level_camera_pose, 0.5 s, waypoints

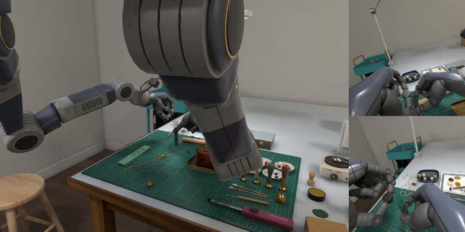R 9 328 914, -70 67 26, 35 1 93, 3, tips 15 35 124, 16 61 126, 7 45 63, -10 44 56, -22 42 51. L -9 277 915, 54 83 12, -33 34 -88, 7, tips 18 -31 106, 18 -61 108, 7 -44 66, -10 -42 59, -21 -41 54. Camera 401, 0 29 96, 100 0 0
R502582478430567526535501593003t500500500i500500500m500500500r500500500l500500500 L498569479554583512467534412007t500500500i500500500m500500500r500500500l500500500

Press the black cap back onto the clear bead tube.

R502582478430567526535501593000t501511497i501489497r500499500l501499500 L498569479554583512467534412004t500499499i501504498m500500499r500500499l500500499
